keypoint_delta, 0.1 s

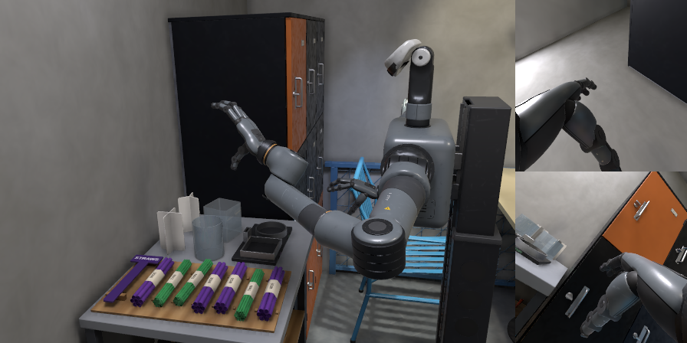R 286 601 1512, -75 62 24, -59 -78 20, 96, tips 17 -13 122, 29 106 123, 6 107 125, -18 107 121. L -98 265 1161, -83 26 50, 15 96 -24, 96, tips 17 36 106, 32 -130 106, 6 -131 108, -21 -131 104. Base. Camera 663, -1 30 95, 100 4 0

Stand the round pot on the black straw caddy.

R500500500t500500500 L471500477536508539485515481t500501499i500500500m500500500r500500500 B500500500
